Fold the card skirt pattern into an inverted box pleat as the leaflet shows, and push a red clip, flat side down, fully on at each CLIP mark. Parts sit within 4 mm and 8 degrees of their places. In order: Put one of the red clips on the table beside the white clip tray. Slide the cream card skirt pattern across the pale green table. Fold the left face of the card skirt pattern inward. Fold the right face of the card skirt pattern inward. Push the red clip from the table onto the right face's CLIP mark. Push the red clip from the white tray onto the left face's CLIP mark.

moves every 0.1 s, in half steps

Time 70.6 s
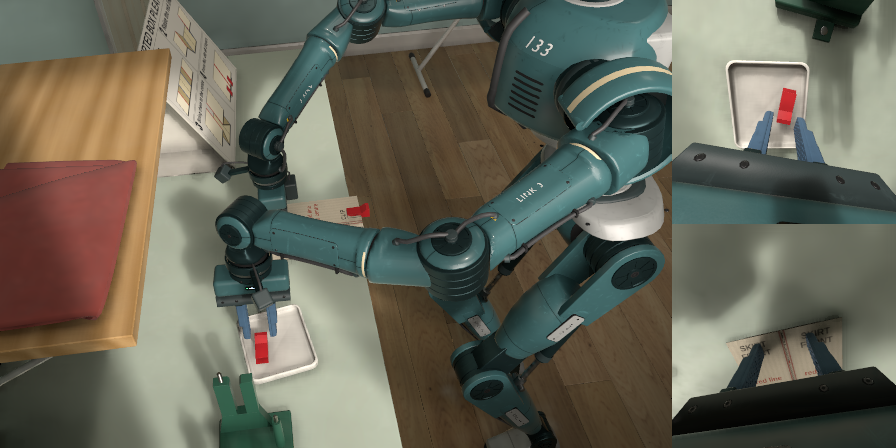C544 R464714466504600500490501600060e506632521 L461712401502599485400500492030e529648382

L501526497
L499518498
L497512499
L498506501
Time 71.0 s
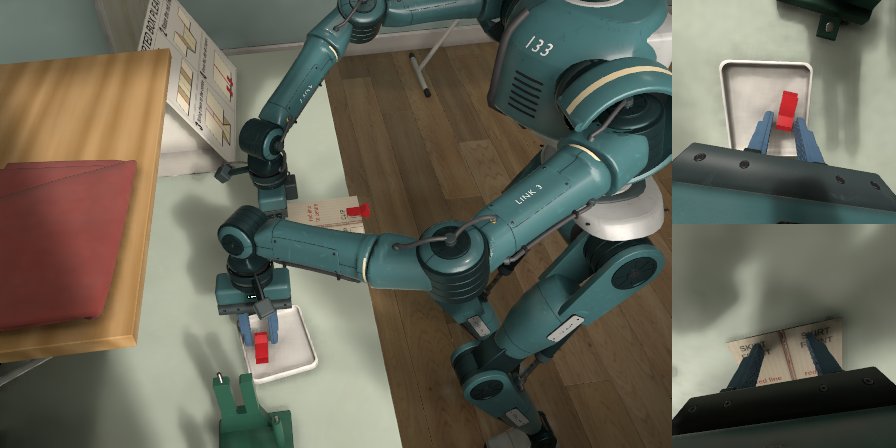C544 R464714466504600500490501600060e506632521 L461715401502599485400500491030e530650383

L500502500
hold
hold
L498502501500500500470
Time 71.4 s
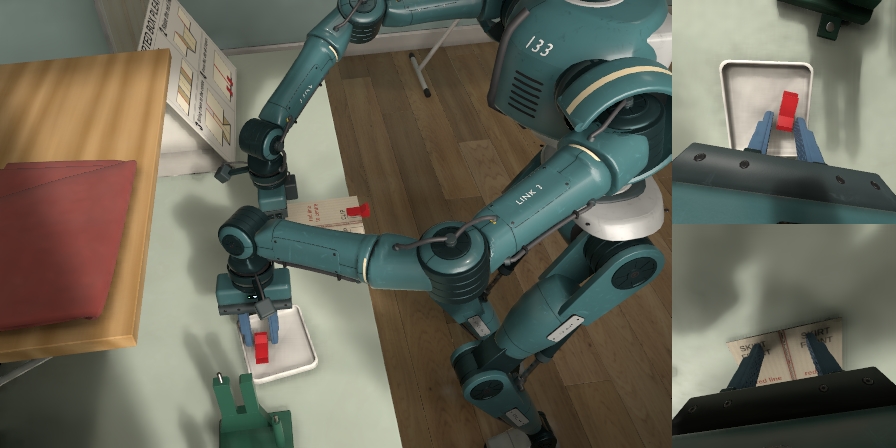C544 R464714466504600500490501600060e506632521 L461715401501599485400500491030e530650382

hold
hold
hold
L499498498
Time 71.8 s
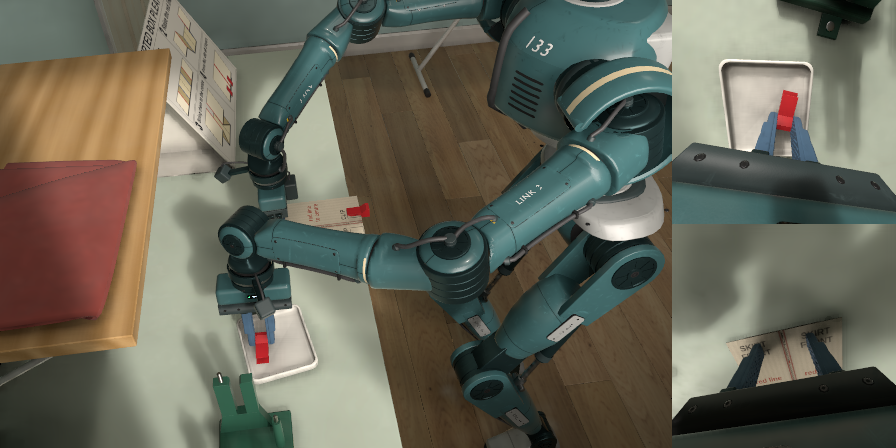C544 R464714466504600500490501600060e506632521 L461715401501599485400500491019e530650383

L499488498
L500476500
L508464507500504500500
L520458516501512502500
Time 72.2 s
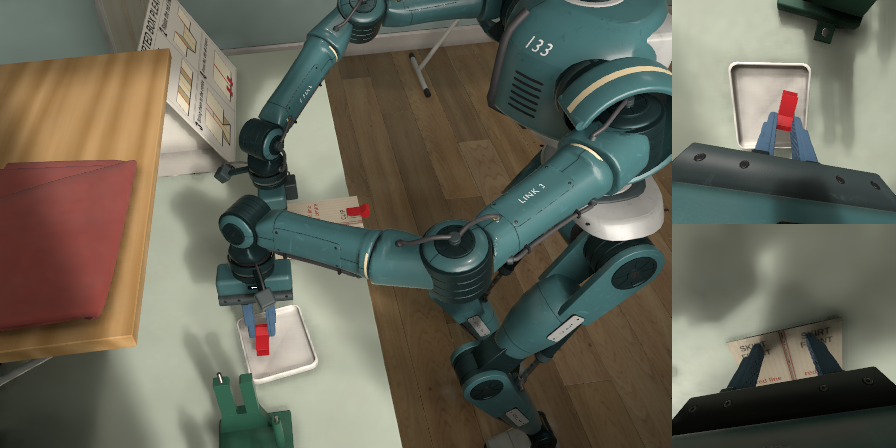C544 R464714466504600500490501600060e506632521 L462709402500599485400499494019e530648381

L545470534504528503500
L571490552504544503500
L584502563502552503500
L583504566502552503500
